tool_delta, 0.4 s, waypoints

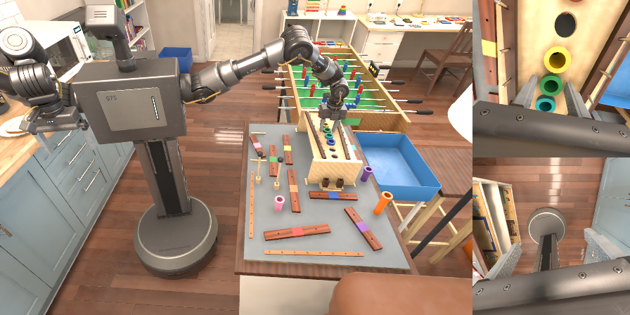R -487 485 582, 0 100 0, -99 0 -17, 110. L 431 715 989, 0 100 0, 100 0 -6, 47. Base. Camera 866, 0 67 74, 100 0 0

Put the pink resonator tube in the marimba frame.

R500501500 L499500490501500501500 B500500500
